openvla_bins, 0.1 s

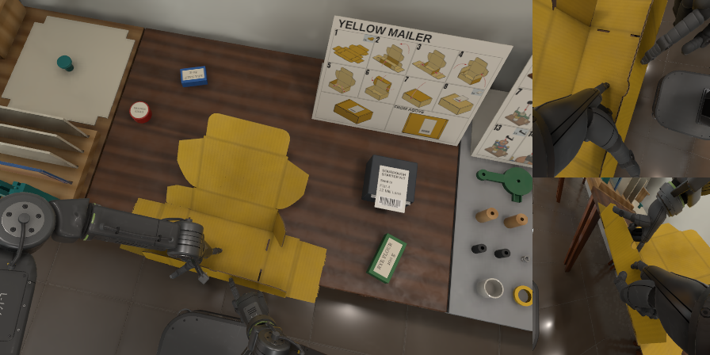R -41 322 961, 4 30 95, -47 -84 29, 0, tips 36 68 75, 22 119 82, 5 30 61, -7 28 55, -17 29 51. L -188 227 981, -48 66 58, -55 29 -78, 80, tips 4 14 100, 23 -125 75, 5 -30 61, -8 -28 54, -17 -29 51. Base. Camera 1830, 0 -29 -96

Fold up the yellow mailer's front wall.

128 128 128 128 128 128 0 128 128 128 128 126 131 128 128 128 128 128 128 128 128 128 128 128 128 128 128 128 224 129 122 131 127 128 128 128 128 128 128 128 128 128 128 128 128 128 128
